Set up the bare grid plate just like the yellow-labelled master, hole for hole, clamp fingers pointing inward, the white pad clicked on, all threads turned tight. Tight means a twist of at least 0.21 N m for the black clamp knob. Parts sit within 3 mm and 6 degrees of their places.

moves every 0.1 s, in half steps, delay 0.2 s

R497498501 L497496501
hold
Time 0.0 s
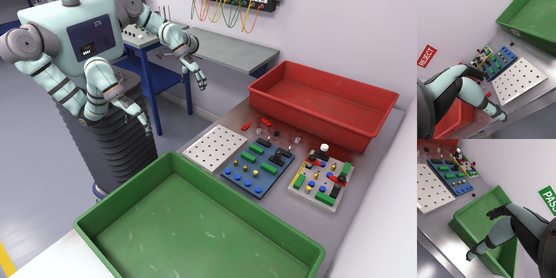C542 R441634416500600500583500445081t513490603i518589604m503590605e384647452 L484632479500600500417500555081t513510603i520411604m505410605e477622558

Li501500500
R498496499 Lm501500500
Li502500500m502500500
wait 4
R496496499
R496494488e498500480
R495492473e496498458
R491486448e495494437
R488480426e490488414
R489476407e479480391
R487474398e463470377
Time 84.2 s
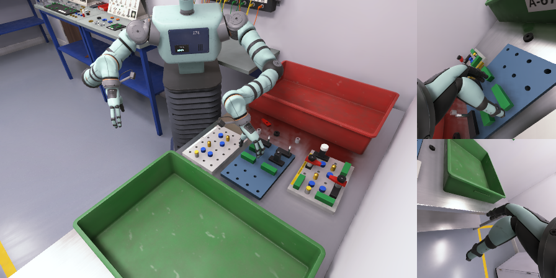C542 R413651451501600500508500400081t513490603i518589604m503590605e364643520 L540680432500600500425500566074t512504605i520417606m505417605e569633507

hold
L499498502
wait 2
L499506504
L497516503
L499524504497498501500
L499530504
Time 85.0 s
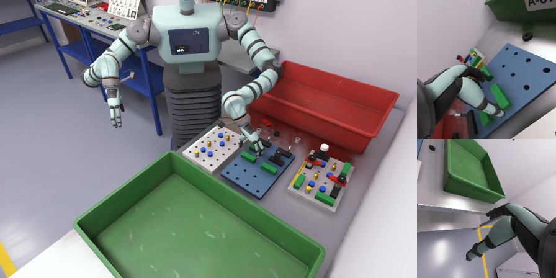C542 R413651451501600500508500400081t513490603i518589604m503590605e364643520 L539682433500600500425500566074t512504605i520417606m505417605e569633507

L499528504
L499518504t501498500i500502500m500503500
L501508503i500501500m500501500
L501504503t501493501i500503500m500504500
Lt500497500i500503500m500502500
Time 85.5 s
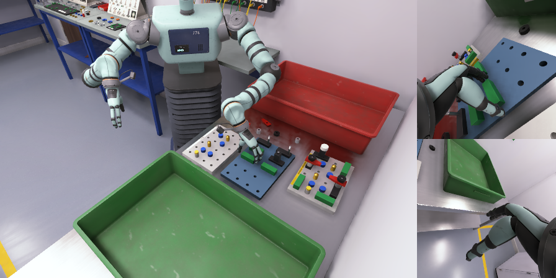C542 R413651451501600500508500400081t513490603i518589604m503590605e364643520 L539689433500600499424500565072t513503605i520418606m505419605e568637508

Lt500495500i500502500m500503500
Lt500501499m500502500
Lt500498500i500504500m500505500
Lt500497500m500505500
Lt500496500m500505500
Li500499500m500499500
Lt500499500i500501500m500501500
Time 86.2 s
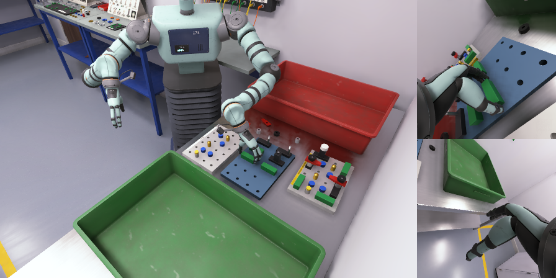C542 R413651451501600500508500400081t513490603i518589604m503590605e364643520 L539689433500600499424500565061t513498605i520424606m505424605e568637508

Lt500492500i500504500m500505499
Lt500486500i500508500m500509499
Lt500484499i500508500m500509499
Lt501483499i499509500m500510499
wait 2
L501494503e498492495
L501490503
L501486503
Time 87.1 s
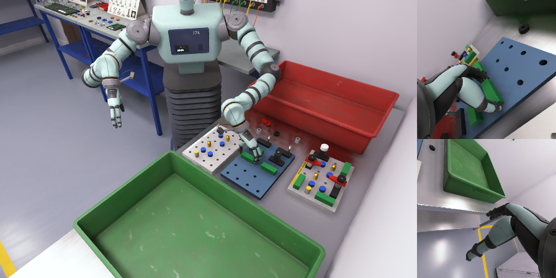C542 R413651451501600500508500400081t513490603i518589604m503590605e364643520 L539689433500600499424500565057t513495605i520425605m506425605e568637508

L501484503
L499480502
L499476502500502500500
L500476506500506500500
L498478512500514500500
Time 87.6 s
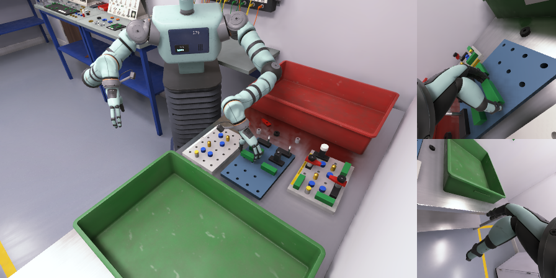C542 R413651451501600500508500400081t513490603i518589604m503590605e364643520 L539686433500600499424500565057t513495605i520425605m506425605e568635507

L495482520500528500500
L494488528500540500500
L492492533500552500500
L491494537502560501500
L490494539502562501500
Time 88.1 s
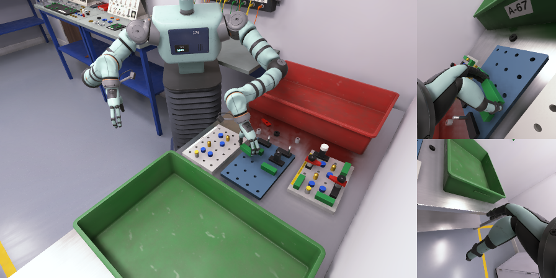C542 R413651451501600500508500400081t513490603i518589604m503590605e364643520 L537682437500600499443501582057t513495605i520425605m506425605e575634511

L490496539500562500500e547482534
L488496538500562500500
L488496540502562501500
L490496541501564503500
L490498539499564502500
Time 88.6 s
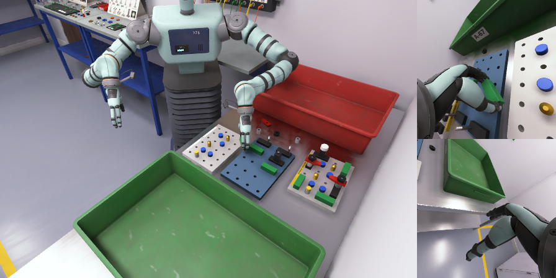C542 R413651451501600500508500400081t513490603i518589604m503590605e364643520 L534682447501600500498500600057t513495605i520425605m506425605e588630520

L489500536500560500500
L490502535502556501500
L492502529501548503500
L494502523499538502500
L497504516500524500500
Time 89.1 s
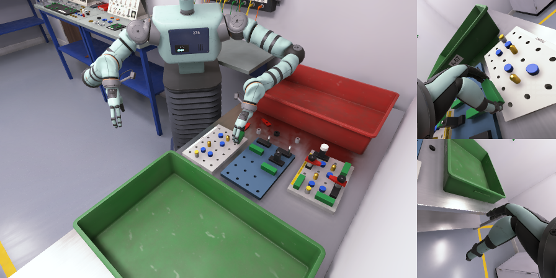C542 R413651451500600500508500400081t513490603i518589604m503590605e364643520 L531683457500600500552500585057t513495605i520425605m506425605e596625527

L499504510502514501500
L498502506
L499500504500502500500
Lt499484499i500508500
hold
